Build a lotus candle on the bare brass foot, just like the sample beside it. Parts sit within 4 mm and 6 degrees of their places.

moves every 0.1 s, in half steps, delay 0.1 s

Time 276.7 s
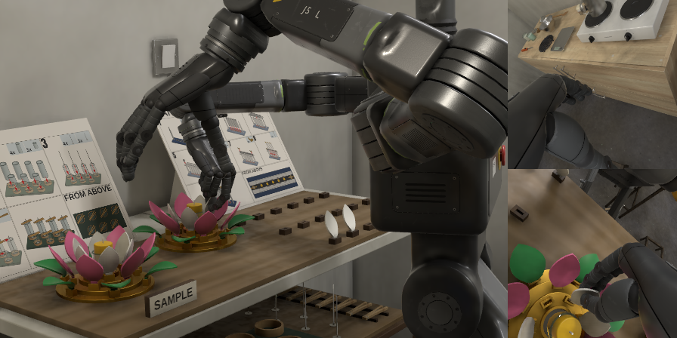C511 R474605677481597512576523439000t516539624i524552626m507552625r490543556l478542551e536552699 L474551500500600500599500517096t515512623i521394624m504394625r487393622l472396602e550526448

R500504500502498499500
R500508500504496499500i499496498m499494496
R500510500
R500506500
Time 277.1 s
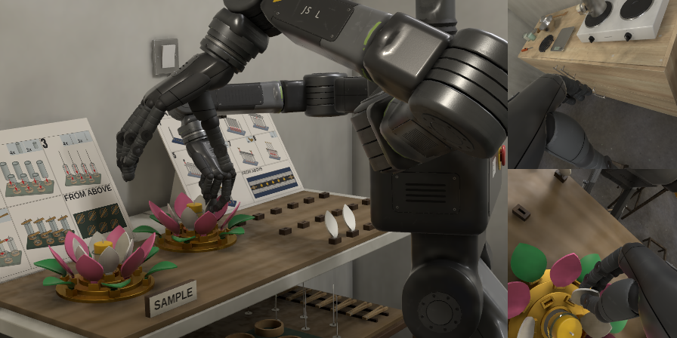C511 R474606677481597514577523440000t516539624i524553625m506552625r490543556l478542551e536552699 L474551500500600500599500517096t515512623i521394624m504394625r487393622l472396602e550526448

R500504500
R498504501
R499506503t501510497i498494498m499495498
R501510502
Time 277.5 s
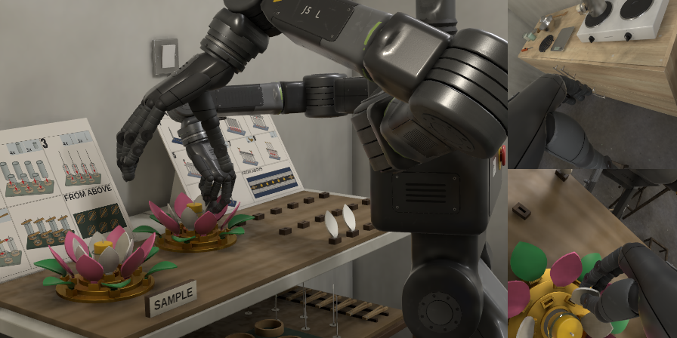C511 R474607677481597514577524441000t516540624i524553625m506552625r490543556l478542551e535552699 L474551500500600500599500517096t515512623i521394624m504394625r487393622l472396602e550526448

hold
hold
hold
R499504506
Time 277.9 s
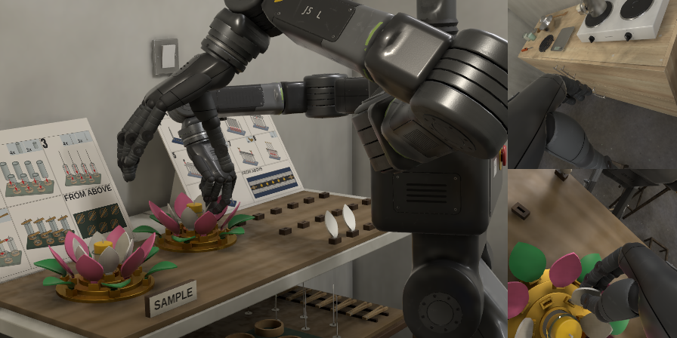C511 R474607676480597514577524441000t516539624i524553625m505552625r490543556l478542551e535553699 L474551499500600500599500517096t515512623i521394624m504394625r487393622l472396602e550526448

R498496504
R500488500
R502486499
hold
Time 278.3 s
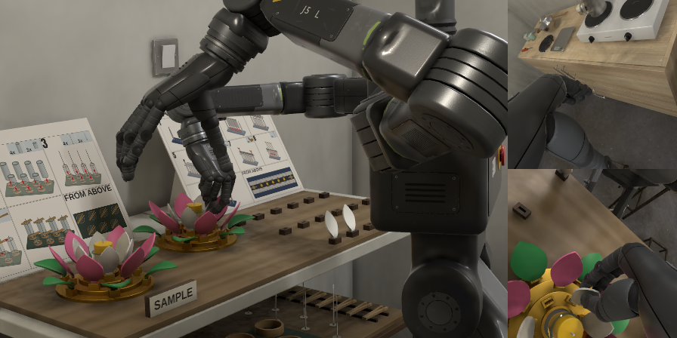C511 R474607677481597514577524441000t516539624i524553626m505552625r490543556l478542551e535553699 L474551500500600500599500517096t515512623i521394624m504394625r487393622l472396602e550526448

hold
hold
R499500503502496499500
R499502503502492496500
R498504501502494496500
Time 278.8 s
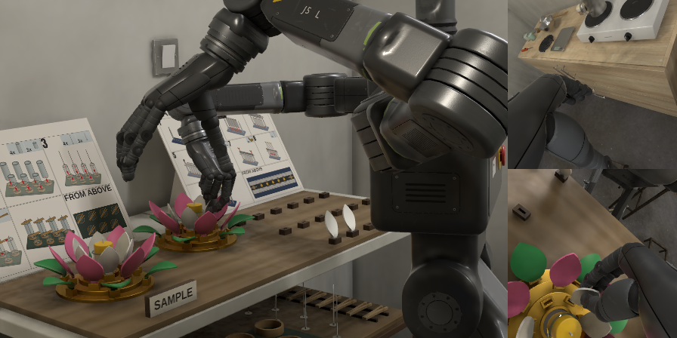C511 R474606677481597514577524441000t516539624i524553626m505552625r490543556l478542551e535552699 L474551500500600500599500517096t515512623i521394624m504394625r487393622l472396602e550526448

R498506501
R499504503
R499504503
R501506502e497494499
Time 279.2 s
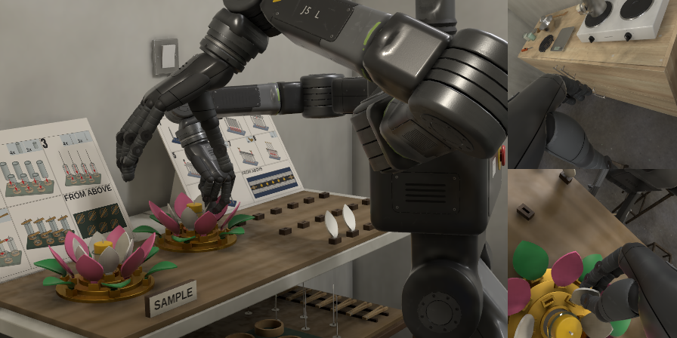C511 R474607677482597514579523444000t516539624i524553626m505552625r490543556l478542551e534552698 L474551500500600500599500517096t515512623i521394624m504394625r487393622l472396602e550526448

R503508501
hold
hold
hold
